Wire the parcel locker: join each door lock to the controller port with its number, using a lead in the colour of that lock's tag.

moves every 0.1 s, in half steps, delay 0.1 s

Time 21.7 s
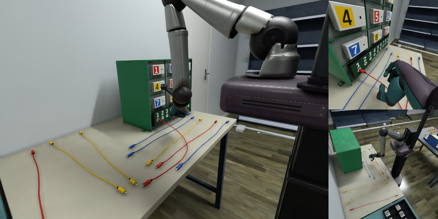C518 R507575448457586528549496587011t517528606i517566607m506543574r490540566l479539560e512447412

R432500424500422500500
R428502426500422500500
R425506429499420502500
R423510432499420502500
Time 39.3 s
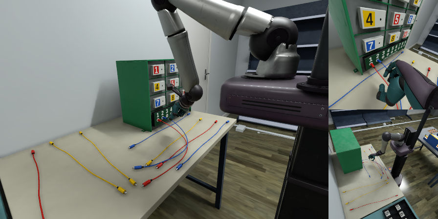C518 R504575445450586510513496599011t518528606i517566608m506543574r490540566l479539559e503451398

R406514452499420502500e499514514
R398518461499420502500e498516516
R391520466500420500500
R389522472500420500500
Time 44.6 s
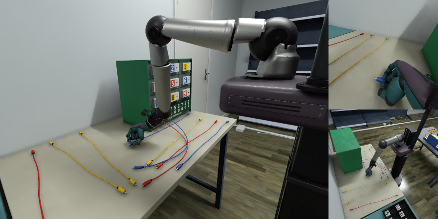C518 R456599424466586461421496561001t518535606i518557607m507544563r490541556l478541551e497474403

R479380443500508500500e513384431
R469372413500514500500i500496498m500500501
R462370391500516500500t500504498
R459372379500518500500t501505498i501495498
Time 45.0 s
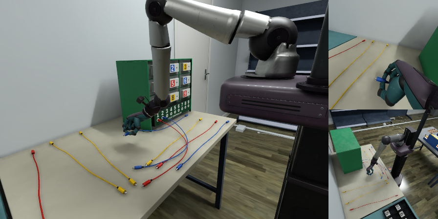C518 R453582418465586463423496564002t518534606i519557607m507545563r490543556l478542551e499457394

R457372375500518500500t500506497i501494497e554386367
R455372374500520500500t501507497m500500499e566396360
R454372373500520500500t501506497e576406357
R454372373500520500500t501505498i501495498e587420356
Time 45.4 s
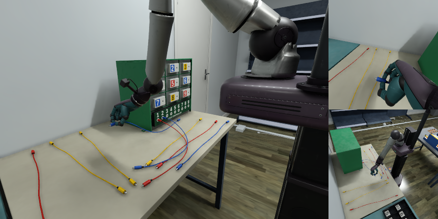C518 R445561398461586467430496571002t518534606i519557608m507545563r490543556l478542551e507438373

R455372374500520500500t501504498i501496498e594438349
R455372374500520500500i500497498e600460341
R455372374497520500500i501496498e606484330
R455372371497520500500t501506497i501495497
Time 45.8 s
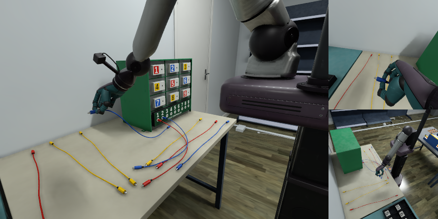C518 R437541379458586472439496579002t519534606i519557608m507545563r490543556l478542551e521426350

R453370370499520502500t500507497i501494497
R457362382500524500500i501493496
R463352404502534501500t501508496i502492496
R481356462502546501500t501509496
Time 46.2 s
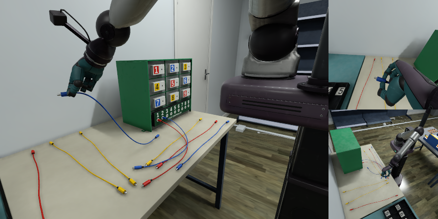C518 R429520359455586476448497586001t518535606i518557607m507545563r490543556l478542551e537429323

R504376535502558501500i502491496e526560430
R527406606499564502500
R543436649499564502500
R558460665500562500500
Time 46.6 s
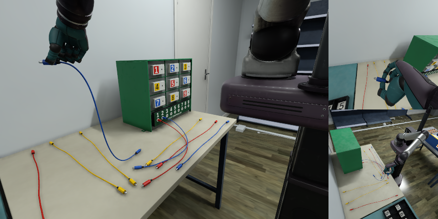C518 R427500360450586490475496597001t518535606i520557608m507545563r490543556l478542551e544438310

R574476664500558500500t502508496i500492496
R594490654500554500500t502509495i500492495
R615502642500552500500t501508496i500493496
R634514626501546498500i501494497
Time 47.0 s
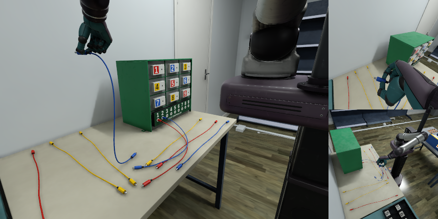C518 R438494386449586507508497600001t519535606i519557608m507545563r490543556l478542551e540440310

R646524608501542498500t501504498i501497498
R656532595501538498500t501505498i501495498
R659536587502536501500t501506497i501494497
R660540586502534501500t501507497i501493497
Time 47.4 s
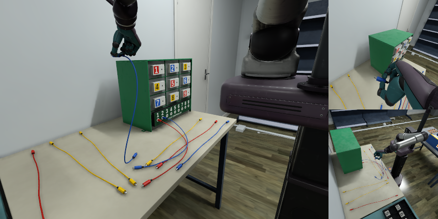C518 R460498405452586519532497595002t519535606i519557608m507545563r490543556l478542551e542440309

R657544586500532500500t501506497i501494497
R654552591501528498500t500507497i501493497
R646560598501526498500t501508496i502492496
R637568604501522498500t501509496i502492495
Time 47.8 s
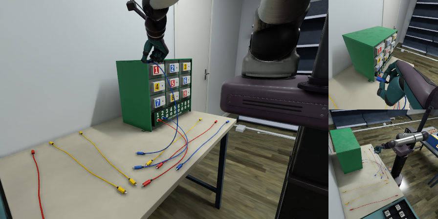C518 R485505420456586527548497588001t519535606i518557608m507545563r490543556l478542551e543440309

R628576610500518500500i502491495
R617582614500516500500
R609588616500512500500
R600588614500510500500
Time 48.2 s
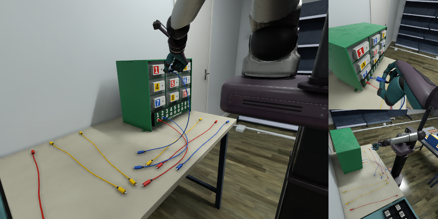C518 R507517437460586532557496582001t519535606i520557608m507545563r490543556l478542551e532435320

R594584609500508500500
R589580606500506500500
R587580605500506500500e444498714
R587582605500506500500e457518713
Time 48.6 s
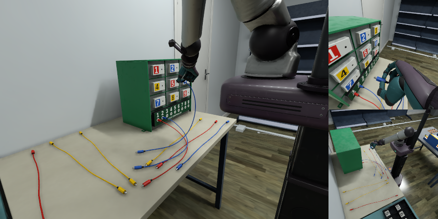C518 R522531455462586534561496579001t519535606i520557608m507545563r490543556l478542551e518428352

R589588609500508500500e466544715
R591596613500508500500e479562717
R587608615500508500500e487588710
R579620613499508502500e494610693
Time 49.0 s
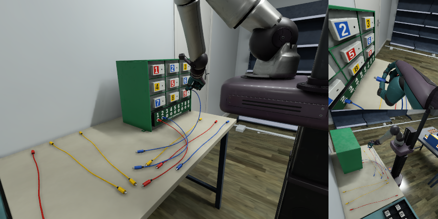C518 R535545473463586536564496577001t519535606i520557608m507545563r490543556l478542551e512433387

R560634605e493632663
R538644594
R513642581500502500500
R491632570
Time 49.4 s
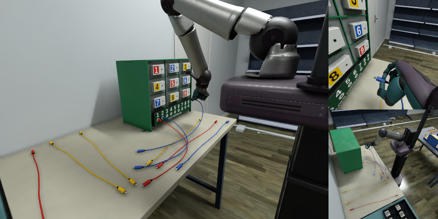C518 R546566490464586536566497575001t519535606i520557608m507545563r490543556l478542551e511452415

R472608563
R457584560
R448556559
R442534557
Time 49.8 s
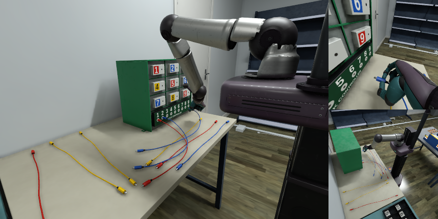C518 R543585502464586536567496574001t519535606i520557608m507545563r490543556l478542551e509472424

R446518547e483536486
R456508537t501506498i500494497
R471504523t500504498i499496497
hold
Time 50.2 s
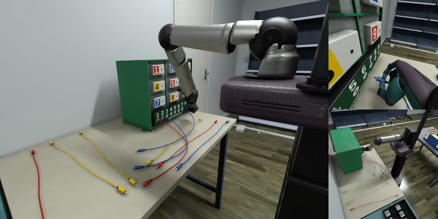C518 R534590510464586536567496574001t519535606i519557608m507545563r490543556l478542551e507479423

Ri501496498m500500501
R500498500
hold
hold
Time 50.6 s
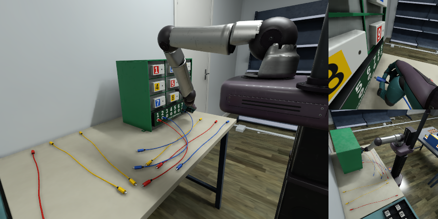C518 R532590512464586537567496574002t519534606i519557608m507545563r490543556l478542551e507480423

hold
hold
Re509492511
Re520482524
Re530468534
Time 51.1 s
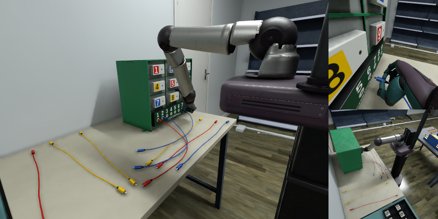C518 R532590512464586537567496574002t519534606i519557608m507545563r490543556l478542551e507480423

Re542462545
Re551460552
Re557458554
Re565462557
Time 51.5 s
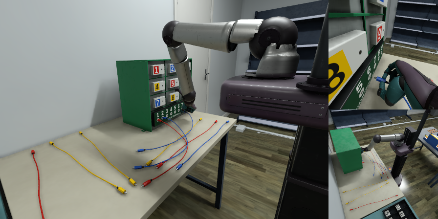C518 R532590512464586537567496574002t519534606i519557608m507545563r490543556l478542551e512474429

Re574460558
Re575468557
hold
hold
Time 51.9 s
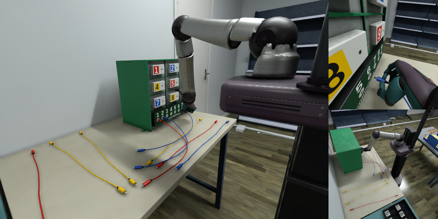C518 R532590512464586537567496574002t519534606i519557608m507545563r490543556l478542551e523468438

hold
hold
hold
hold
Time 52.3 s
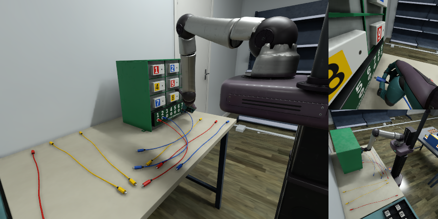C518 R532590512464586537567496574002t519534606i519557608m507545563r490543556l478542551e527466440

R493498503
R485498507
R481498509
R484498508
R488498506
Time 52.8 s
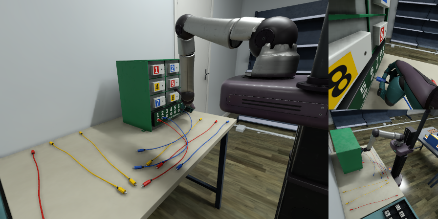C518 R529590513464586537567496574002t519534606i519557608m507545563r490543556l478542551e526467439

R493498507
R494496508
R496496509
R495496506t501505498i501494497
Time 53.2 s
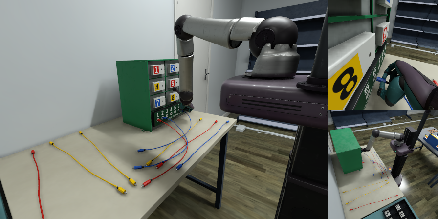C518 R528590514464586537567496574002t519534606i519557608m507545563r490543556l478542551e525467439

Rt502506498i501493496
Rt502507498m500500499
Rt502508497i501492496
Rt502509496i502492495
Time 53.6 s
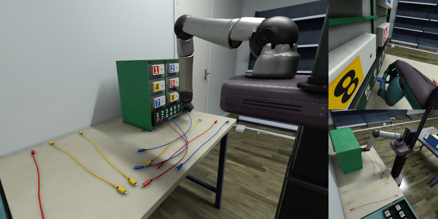C518 R528590515464586537567496574001t518535606i518557608m507545563r490543556l478542551e524467439

Ri502491495
Rt503515492i503486491m500500501r500500501
Rt504522487i504480486
R495498504
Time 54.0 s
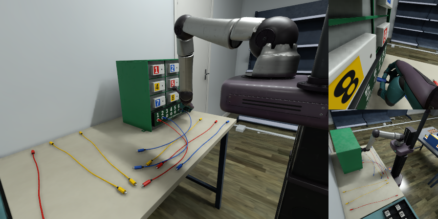C518 R528590515464586537567496574001t518535606i519557607m507545563r490543556l478542551e524468439

R491498506t504522486r499500499
R486498509m500500499
R482498512t504522486
R478496514
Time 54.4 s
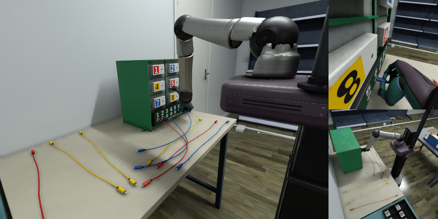C518 R528590515464586536567496574001t518535606i518557608m507545563r490543556l478541551e524468438

R474494516
R474494516
hold
Rt504521487i505479485
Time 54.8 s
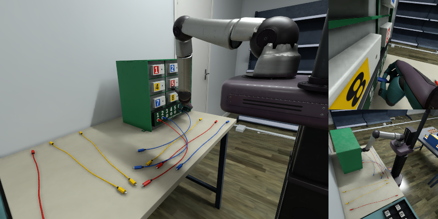C518 R526590516465586536567497574000t517536605i518557608m507545563r489543556l478541551e523469437

hold
hold
R489496505
R496498502
R501498498
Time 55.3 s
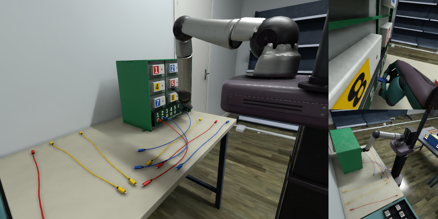C518 R526590516464586537567497574000t516536605i518557608m507545563r489543556l478541551e522469437

R506498495
hold
hold
R504498495t503520488i504480487
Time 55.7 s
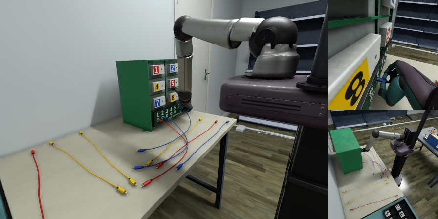C518 R526590516464586537567496574000t517536606i518557608m507545563r489543556l478541551e524468438

Rt503520487i505480486
Rt503521486i505479485
Rt503519488i504481486
Rt501510495i502489494
Rt500501500i500499500
Rt500498500i500502500
Rt500496500i500504500
Rt500492499i499509499m500499503r500499502l500499501
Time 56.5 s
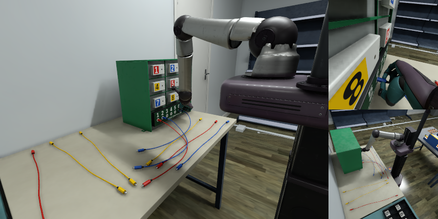C518 R527589516464586537567496574002t517535607i518558609m507545563r489543556l478541551e524468438

R501500498t500492500i499508499m500499507r501497503l501497503
Rt500496500i499505499m500498507r500498506l501498505
Rt500500501i500501500m500499507r500499504
R505490496i500499500m500500505r500500503
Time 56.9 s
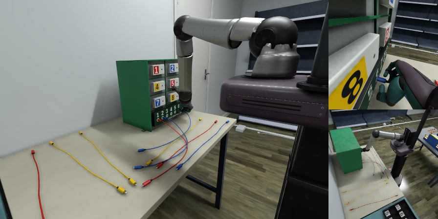C518 R527590515464586537567496574013t517527606i517567608m507543568r490540559l478539554e524468438

R511476491t500501500r500500502l500501503
R523464482i500499500m500501502r500500502
R534458473r500500502l500500502
R553456457r500500502l500500501
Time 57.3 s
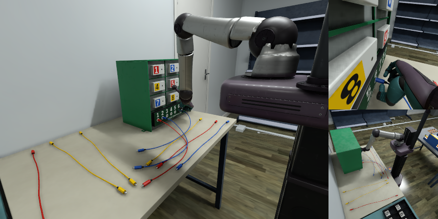C518 R528587514464586537567496574012t517528606i517566608m507543573r490540563l478540558e525465438

R574456442r500500502l501500501
R585454416500492500500r500500502l501500501
R584452388500480500500
R552458370500460500500
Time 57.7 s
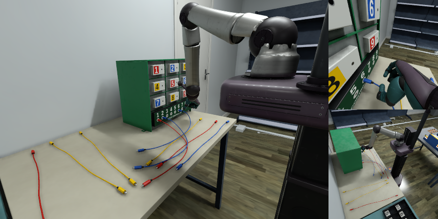C518 R538580506464586537566496575011t517528606i517566608m507544574r490540565l479540559e532455439

R503470366499442502500
R459484372498428503500
R433492378498422503500
R425498382500418503500
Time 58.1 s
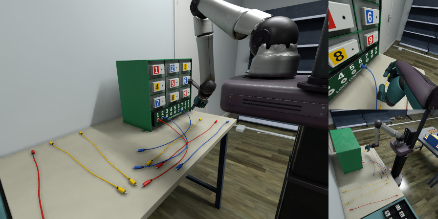C518 R542575485456586526544496590011t517528606i517566608m507544574r490540566l479540559e543447441

R422498382500418503500
R424500383499418502500
R423498385499418502500
R423500385499418502500e475504490
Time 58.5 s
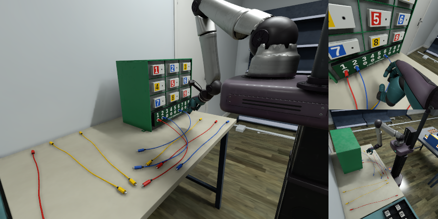C518 R529574466449586504501496600011t517528606i517566608m507544574r490540566l479540559e544447442

R423500385500418500500
R423502385500418500500
R421502387500418500500
R421504387500418500500
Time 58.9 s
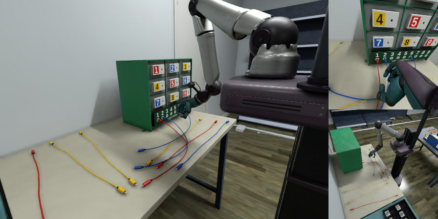C518 R516574446452586481457497590011t517528606i517566608m507544574r490540566l479540559e539447439

R420506388500418500500
R420508388500418500500e448504463
R420510388499418502500e443506459
R420512385499418502500
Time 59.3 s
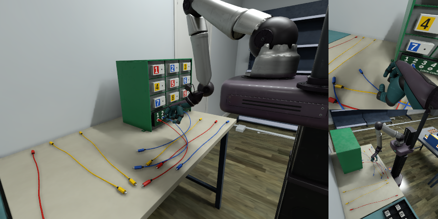C518 R504575427466586462422497562011t517528606i517566608m507544574r490540566l479540559e532447435

R420514385500420500500
R420514385500420500500
R419514387500420500500
R419514387500420500500
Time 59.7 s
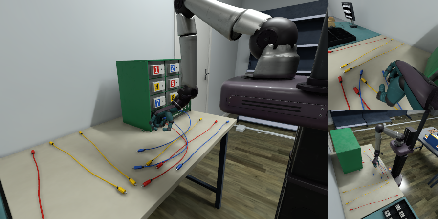C518 R491577409486586450402497521011t517528606i517566608m507544574r490540566l479540559e523449427

R419514387500420500500
R421514387500420500500
R422514389500422500500
R428516394500426500500
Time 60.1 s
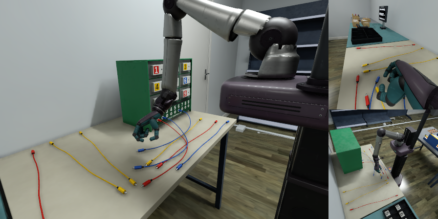C518 R478580390510585449403497477011t517528606i517566608m507544574r490540566l479540559e512452416

R437522403500434500500
R452536419499448502500
R472552440499462502500
R488560462499478502500
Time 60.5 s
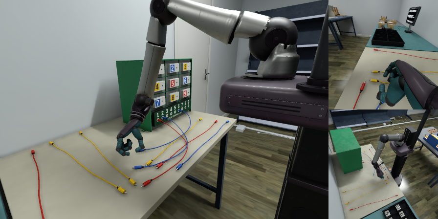C518 R467584374529585456419497442011t517528606i517566608m507544574r490540566l479540559e501460403

R498554479
R503538490
R504520495502500501500
hold
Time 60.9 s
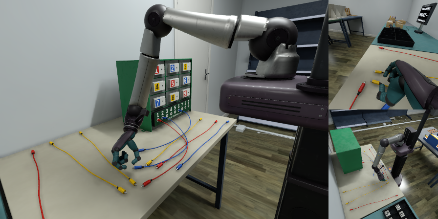C518 R466593370532585459425497434011t517528606i517566608m507544574r490540566l479540559e497469400

hold
hold
hold
R504508491499496502500
R507520480499492502500
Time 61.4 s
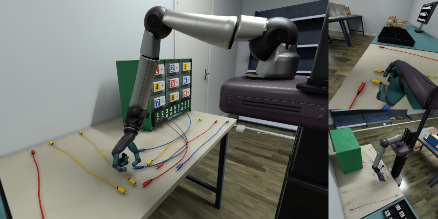C518 R466594369532586460425497434011t517528606i517566608m507544574r490540566l479540559e497470400

R509532470499490502500
R511536468500490500500
R509536477
R508536486500496500500
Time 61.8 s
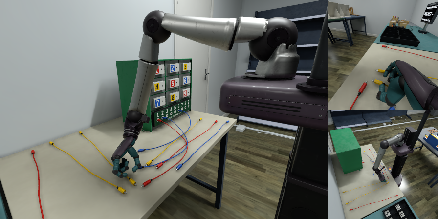C518 R467598365534586461428496431011t517528606i517566608m507544574r490540566l479540559e495474398

R505530494
R504524498
R501518498
R503514500
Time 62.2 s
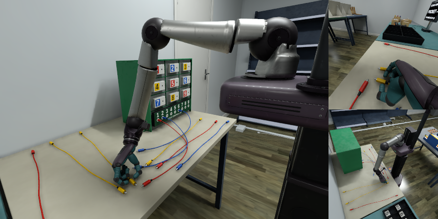C518 R467603364535585461429496429011t517528606i517566608m507544574r490540566l479540559e494479397

R503510500
hold
Rt499504501i501495500
hold
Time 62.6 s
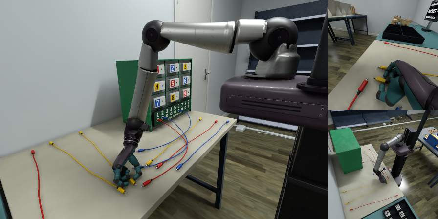C518 R467605364534585461429496429011t519529605i517565608m507544574r490540566l479540559e494480397

hold
Ri500495500
Rt498502501
Rt498502501i500496500
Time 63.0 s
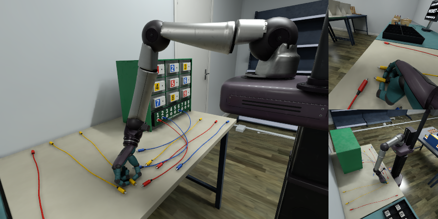C518 R467605364534586461429497429005t519532605i518560607m507544574r490540566l479540559e494480397

Rt498500501i500500501
Rt499502500i501497499r500500499
Rt499506498i501493497m500500497r500500497l500500497
Rt499509497i501491496
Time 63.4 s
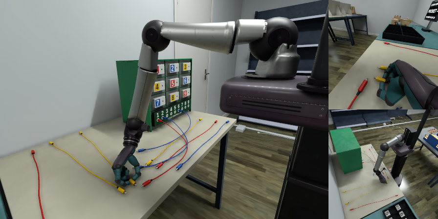C518 R467605364534586461429496429003t519533605i519558607m507544574r490540566l479540559e494480397

Rm500500497r500500497
Rm500500497r500500497l501501498
Rm500500497l501501498
Rt499508497m500500497r500500497l501501498
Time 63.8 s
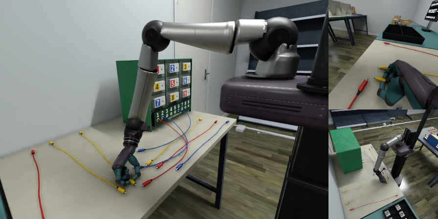C518 R467605364534586461429496429001t519534605i519557607m507544570r490540562l479540556e494480397

hold
Rm500500497r500501497l500500498
hold
R504498501
R504486501m500500497r500501498l500501498
